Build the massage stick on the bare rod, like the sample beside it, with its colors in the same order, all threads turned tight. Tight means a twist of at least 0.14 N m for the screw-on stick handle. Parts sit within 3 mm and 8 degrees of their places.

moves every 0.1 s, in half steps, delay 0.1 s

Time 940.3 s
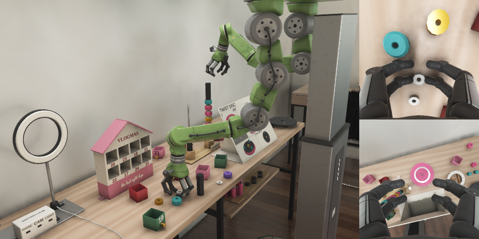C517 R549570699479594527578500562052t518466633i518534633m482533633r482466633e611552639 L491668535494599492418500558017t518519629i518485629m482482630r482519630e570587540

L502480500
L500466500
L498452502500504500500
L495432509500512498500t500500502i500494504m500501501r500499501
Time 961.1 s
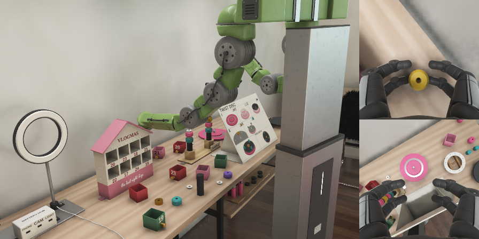C517 R565590694486594531591500541052t518466633i518534633m482533633r482466633e610572620 L426665605453588488476500597028t518524629i518480628m482474630r482525630e513591564

L502480498t500502502i500494503
L500474500
L500470502
L505464506500502500500i500499500m500503499r500498499
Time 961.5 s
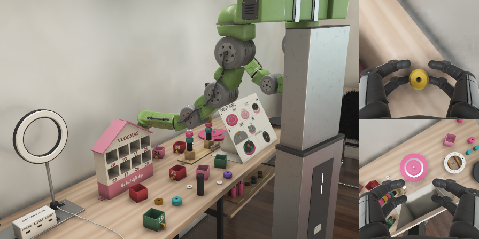C517 R565590694486594531591500541052t518466633i518534633m482533633r482466633e610572620 L426662605453587489476500597032t518524630i518476630m482474631r482526632e514591564

L509454511500506500500
L515448525500510498500
L524446536500516498500m500503499r500497499
L535448548500520498500
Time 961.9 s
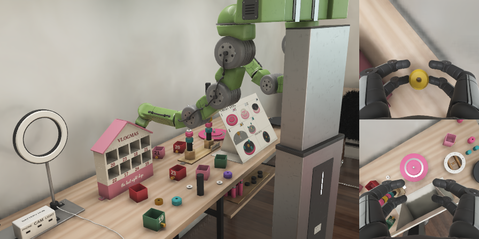C517 R565590694486594531591500541052t518466633i518534633m482533633r482466633e610572620 L427653608453588491480500598033t518525630i518476630m482474631r482526631e515590563

L546450555500524496500m500504499r500497498
L554440556500526498500
L562432554500526498500r500497498
L569418545502524498500
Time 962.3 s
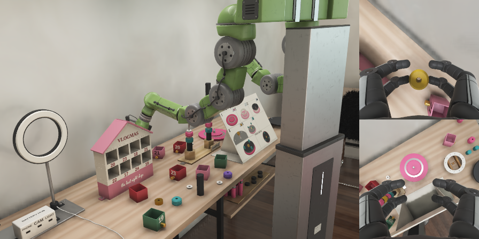C517 R565590694486594531591500541052t518466633i518534633m482533633r482466633e610572620 L438640621453588500500500600033t518525630i518476630m482474631r482526631e521589565

L570408535502520496500m500504498r500496499
L571404526500518496500
L571402521500516498500
L574402512500514498500
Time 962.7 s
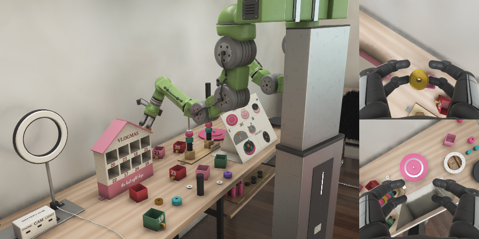C517 R565590694486594531591500541052t518466633i518534633m482533633r482466633e610572620 L451623628455589507513499599033t518525630i518476630m482475631r482526630e525587565

L575400506500514498500r500495499
L578404500500514496500m500504499
L584408493500516498500
L589416486500516498500
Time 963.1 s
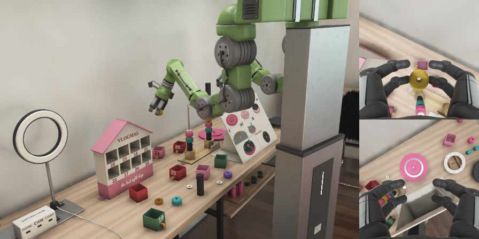C517 R565590694486594531591500541052t518466633i518534633m482533633r482466633e610572620 L467602631457589512524499597033t518525630i518476630m482475631r482526631e531582565

L594424480500518498500m500505498
L601436471498520500500
L607450464498522502500r500495498
L606470460500522502500
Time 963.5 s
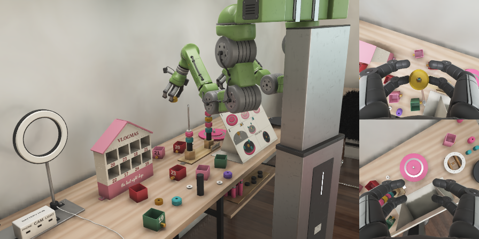C517 R565590694486594531591500541052t518466633i518534633m482533633r482466633e610572620 L491584626458589519540499592033t518525630i518476630m482475631r482526631e542575555

L600486461500522502500r500494498e536506446
L583506469498518502500e527516453
L562520481498514502500
L536524494498510500500
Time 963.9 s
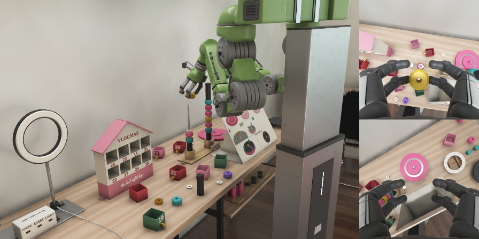C517 R565590694486594531591500541052t518466633i518534633m482533633r482466633e610572621 L510583619459588526553500585033t518525630i518476630m482475631r482525631e548578545

L514522502m500506498
L502514504
L500504500500500500500
Lr500494498
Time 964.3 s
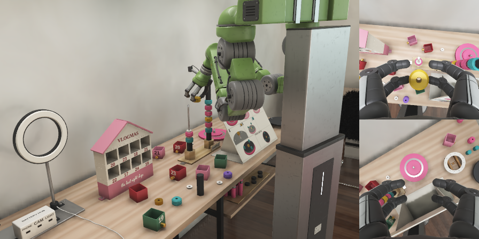C517 R565590694486594531591500541052t518466633i518534633m482533633r482466633e610572621 L513586620460588527556500583033t518525631i518476630m482475631r482525631e548580544

L502500496
Lr500493498
hold
hold
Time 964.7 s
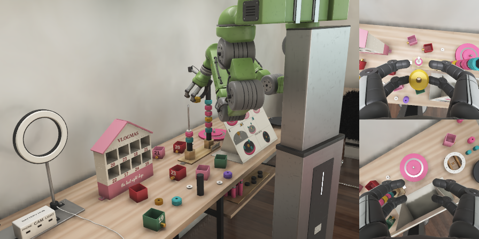C517 R565590694486594531591500541052t518466633i518534633m482533633r482466633e610572621 L513586620460588527556500583033t518525631i518476630m482475631r482525631e548580544

L490500503
L477500513
L468502520m500507498
L464504522
